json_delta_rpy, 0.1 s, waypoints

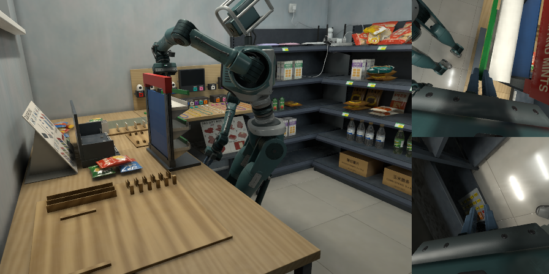R 260 -303 557, 52 -15 -84, -85 -15 -50, 17. L 419 51 1104, -19 44 -88, 89 45 3, 9. Base. Camera 230 1482 1274, 1 -96 -28, -100 0 -4

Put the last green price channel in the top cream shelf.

{"right": {"rotation": {"roll": 0.2, "pitch": 0.0, "yaw": 0.3}}, "left": {"position": {"x": 10.3, "y": 5.6, "z": 1.5}, "rotation": {"roll": -0.3, "pitch": 0.4, "yaw": -0.1}, "grip": 0.00}, "base": {"forward": 0.3, "left": 0.1, "turn_left": 0.0}}
